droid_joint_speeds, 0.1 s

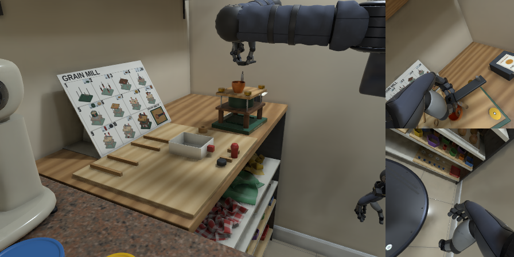R joints -24 12 -7 50 26 -10 -13, 96 -290 488, -37 0 -93, 93 0 -37, 60, tips 15 9 125, 21 84 126, 4 85 125, -12 85 122, -28 87 109. L joints 92 28 -81 104 56 -94 84, 571 65 1170, 3 -4 -100, -98 -19 -2, 20, tips 15 -29 124, 24 -64 126, 6 -64 125, -10 -43 56, -22 -42 51. Torso joints 799. Camera -155 956 1308, 71 -61 -35, -65 -76 -1

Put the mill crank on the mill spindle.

[0.00, 0.00, 0.00, -0.01, 0.00, 0.00, 0.00, 0.37, 0.000, 0.000, 0.000, 0.000, 0.000, 0.000, 0.000, 0.000, 0.000, 0.000, 0.000, 0.000, 0.000, 0.000, 0.000, -0.11, 0.00, -0.06, 0.02, -0.11, 0.07, 0.05, 0.95, 0.000, 0.000, 0.000, 0.000, 0.000, 0.000, 0.000, 0.000, 0.000, 0.000, 0.000, 0.000, 0.000, 0.000, 0.000, 0.000]
